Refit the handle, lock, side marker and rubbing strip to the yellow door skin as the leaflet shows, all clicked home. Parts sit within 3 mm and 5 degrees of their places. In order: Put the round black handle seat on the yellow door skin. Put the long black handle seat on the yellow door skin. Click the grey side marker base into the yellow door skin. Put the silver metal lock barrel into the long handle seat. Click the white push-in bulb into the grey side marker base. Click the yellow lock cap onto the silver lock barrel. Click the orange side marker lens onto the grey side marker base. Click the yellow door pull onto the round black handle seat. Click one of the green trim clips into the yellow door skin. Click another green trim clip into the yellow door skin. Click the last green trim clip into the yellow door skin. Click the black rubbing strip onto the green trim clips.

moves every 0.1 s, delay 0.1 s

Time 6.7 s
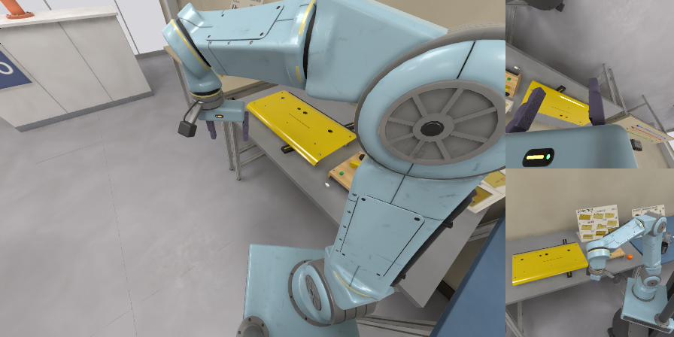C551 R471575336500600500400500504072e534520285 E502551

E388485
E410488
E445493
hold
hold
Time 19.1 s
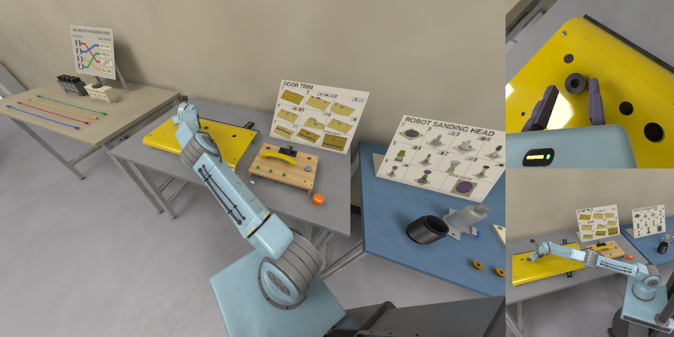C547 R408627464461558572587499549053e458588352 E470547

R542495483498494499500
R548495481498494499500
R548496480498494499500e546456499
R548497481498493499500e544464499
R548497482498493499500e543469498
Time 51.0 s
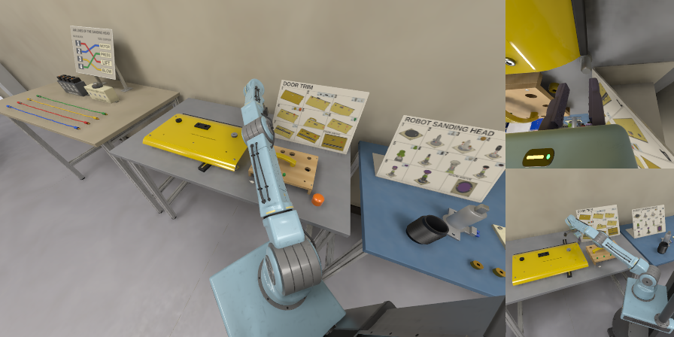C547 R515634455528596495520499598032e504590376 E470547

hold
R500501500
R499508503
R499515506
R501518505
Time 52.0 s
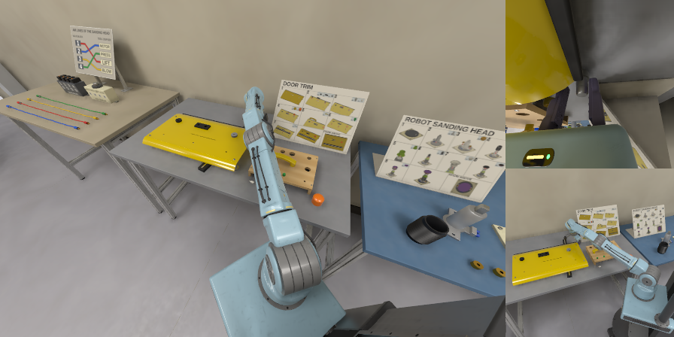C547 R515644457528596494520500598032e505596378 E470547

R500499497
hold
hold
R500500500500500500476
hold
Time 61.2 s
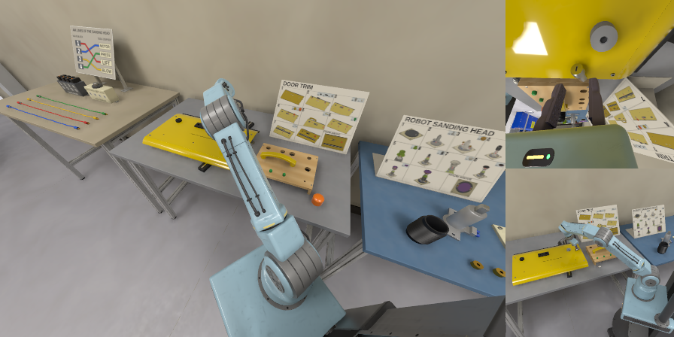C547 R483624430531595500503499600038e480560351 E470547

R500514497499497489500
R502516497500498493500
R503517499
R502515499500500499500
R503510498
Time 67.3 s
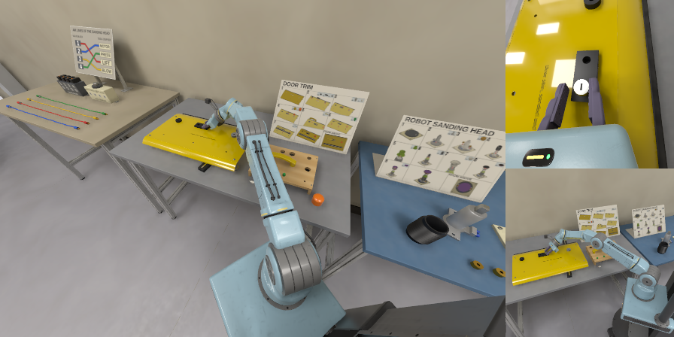C547 R433632459417554516519499598033e498588374 E470547

R501500503
R503497503
R506490501
R510486494500496499486
R515488485499490495500
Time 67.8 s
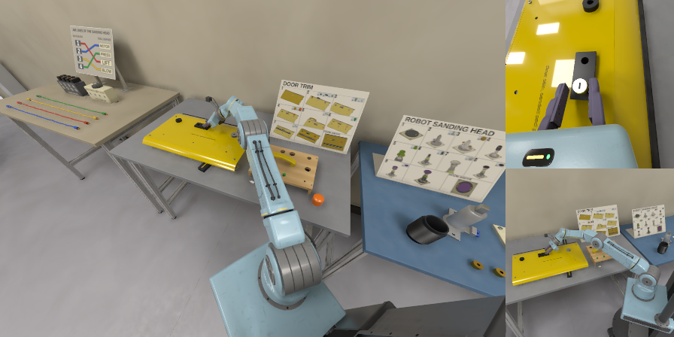C547 R434629460417554516518499598032e499589374 E470547

R517492479499485493500
R516496477499483492500
R516498477500482492500
R516499477500483492500
R516499477501483491500
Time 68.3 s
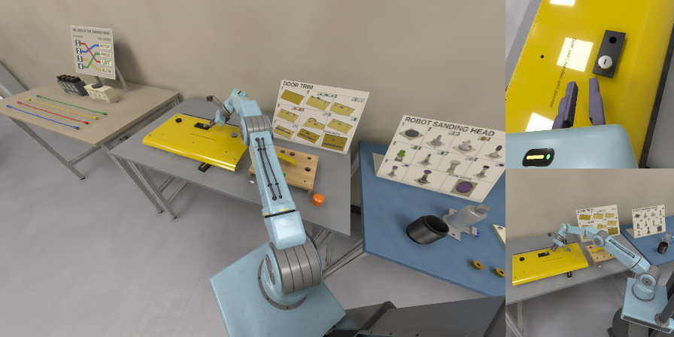C547 R443626449424564493490499599019e501584374 E470547

R515500478501483491500
R514500478501482492500
R515500478502482492500
R515500477503482492500
R515500477503482492500
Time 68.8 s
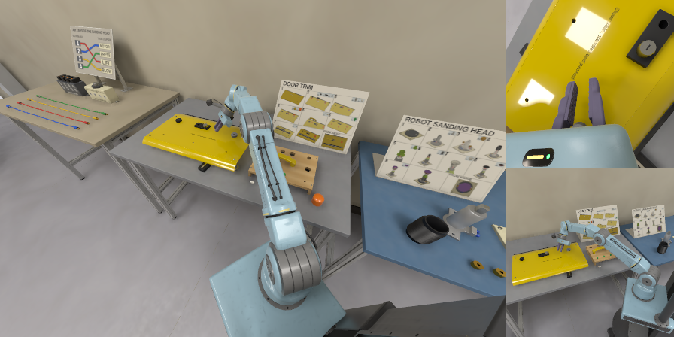C547 R452626437440575473460500592019e502580372 E470547

R515501478503482492500
R516501479504483493500
R516501479505483493500
R516501479505482493500
R514501480505482493500
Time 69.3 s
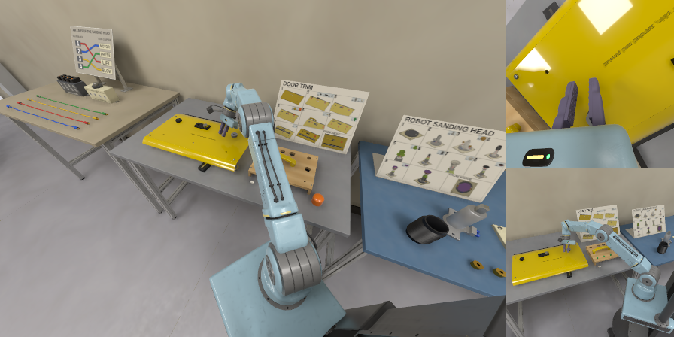C547 R460626426461584464433501574019e501570367 E470547

R514501480506483494500
R515501480506483494500
R515501480506483494500
R514501481506483495500
R514500481507483496500
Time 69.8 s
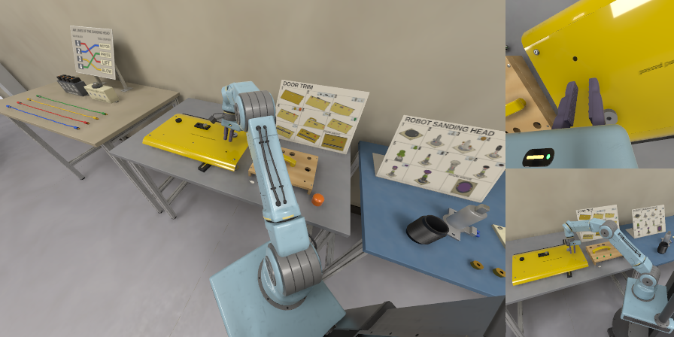C547 R468627415482592464413502549019e500558359 E470547

R514501482507483496500
R514501482507483496500
R514501481508483497500
R515501481508483498500
R514501482508483498500
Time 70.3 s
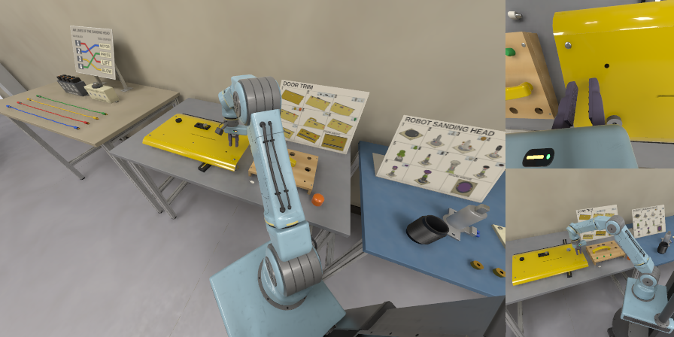C547 R476627405497597474402503520019e501546348 E470547

R513502483508483498500
R513501482508484499500
R513501482508484500500
R513501482508483500500
R512502483507483500500
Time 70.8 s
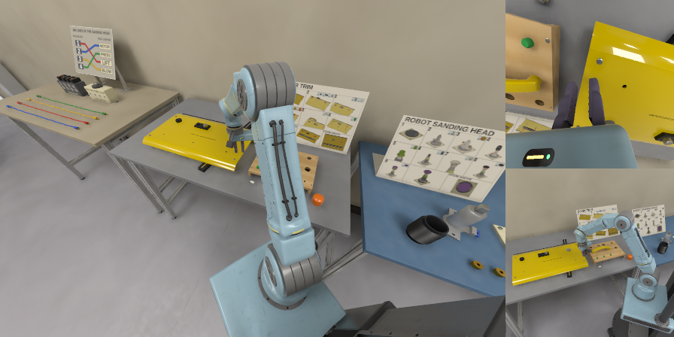C547 R483628396504599488400503492019e505536336 E470547

R512502483507483501500
R513502482508483502500
R512502482508484503500
R512503483507484503500
R511503482507483503500
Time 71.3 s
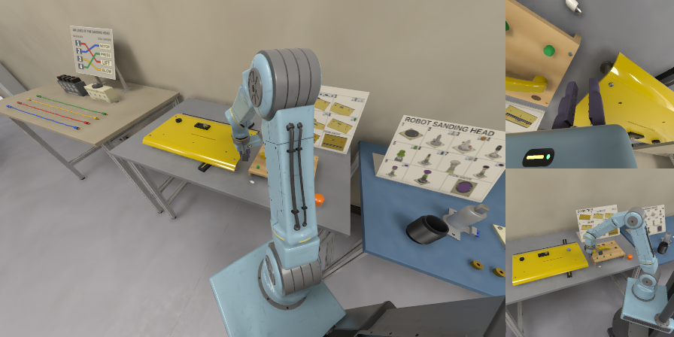C547 R490630386502600505409504459019e511528325 E470547

R511503482507483503500
R511503482507484504500
R511504482506483505500
R511505482506483505500
R511506482506483505500
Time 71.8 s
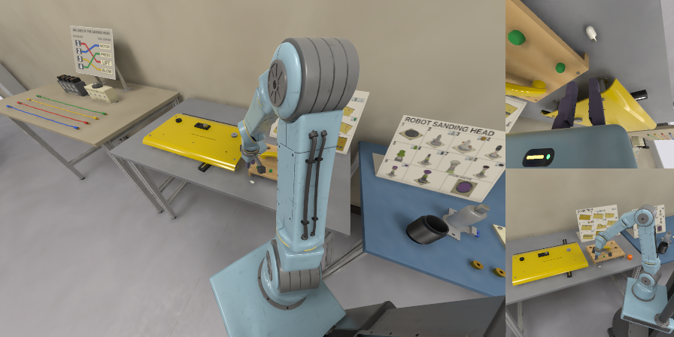C547 R496632376491598516427505432019e519523314 E470547

R510506482505484505500
R509507483504485506500
R508509485504486506500
R506513488503487505500
R504514491502490503500
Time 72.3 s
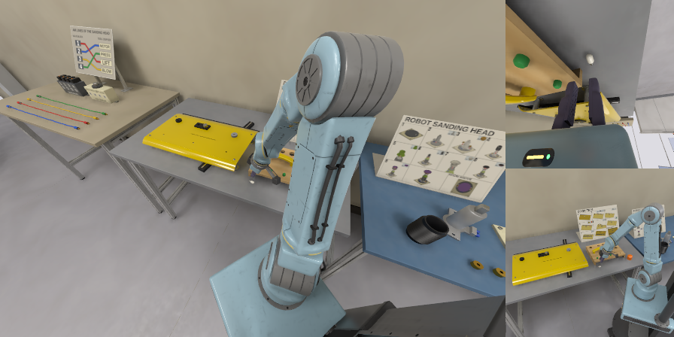C547 R501636367476595520448505415019e528522310 E470547

R502509496501495502500
hold
R500500500
hold
R499502500500501500500
R497509500500503500500
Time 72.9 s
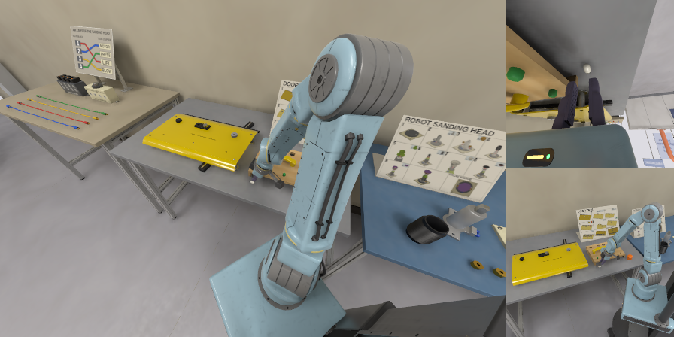C547 R501639365472594520454505412019e534523313 E470547

R495515499500504501500
R496515500
R498514501
R498513502
R498511501
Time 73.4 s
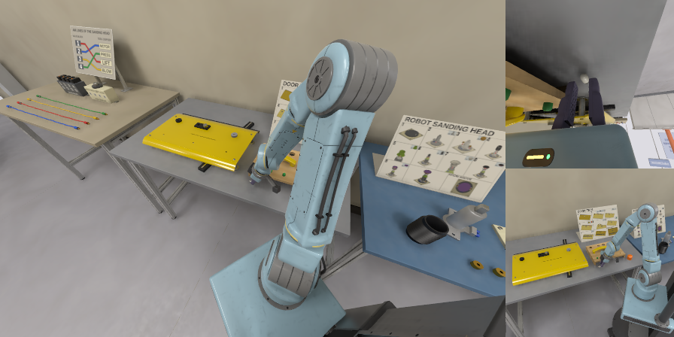C547 R500646365472594521450505413019e535526321 E470547

R499506501
R501501502
hold
hold
R500500500500501500481
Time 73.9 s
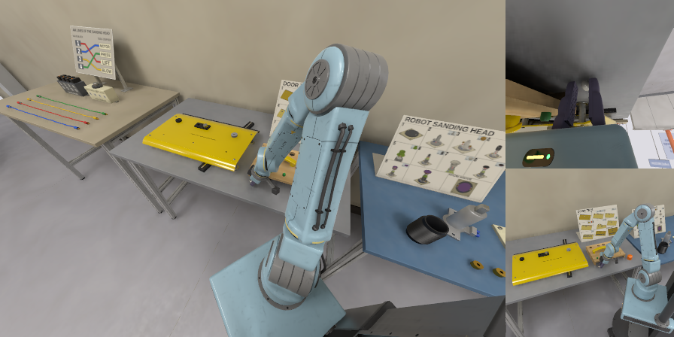C547 R499648366472594521450505413019e536528324 E470547

hold
hold
hold
hold
hold
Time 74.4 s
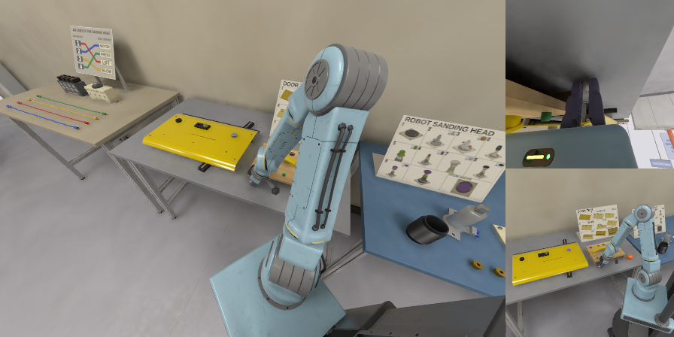C547 R499648366473594521449505414011e535528324 E470547

hold
hold
R500494500
R500486501499499500500
R498474505498498497500
R496467511496497494500
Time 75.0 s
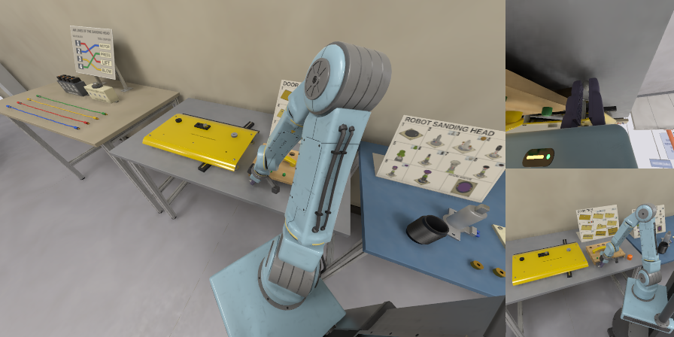C547 R499646366472594521450504414010e534526321 E470547

R493468515495496491500
R494474519494495489500
R493478521493494487500
R492481523493493485500
R491482526493493483500
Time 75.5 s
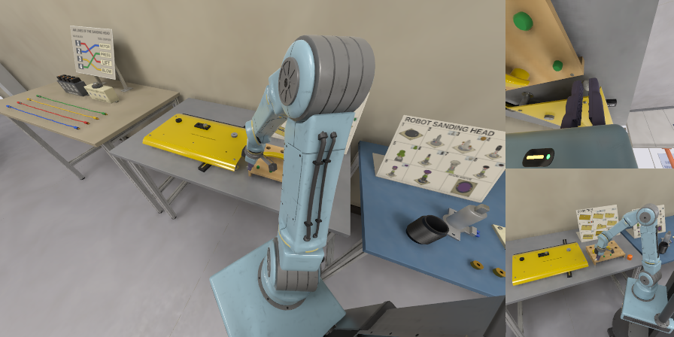C547 R496630374488599510458503410010e522523314 E470547

R490484527493493483500
R491486527494493483500
R491488527494493483500
R491489527494493483500
R491490527495492483500
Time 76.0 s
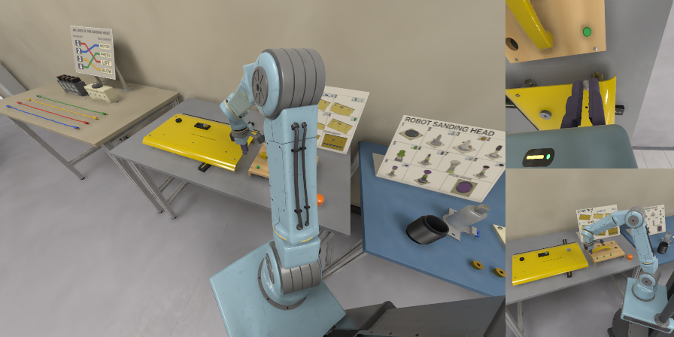C547 R492621389518598498471503404010e512529326 E470547

R491492527496492483500
R491492527496493482500
R491493528496493482500
R491494528497492482500
R491496528497492482500
